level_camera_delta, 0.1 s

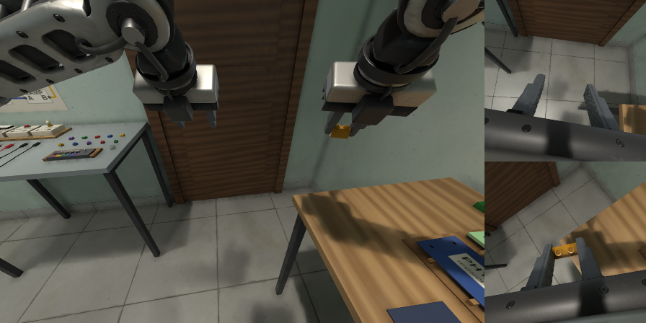R 189 125 294, 15 82 55, 97 0 -25, 31. L -95 125 329, -1 77 64, 100 0 2, 56. Base. Camera 1132, 0 57 82, 100 0 0

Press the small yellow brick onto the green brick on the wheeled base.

R500500500500500500490 L500500500 B500500437
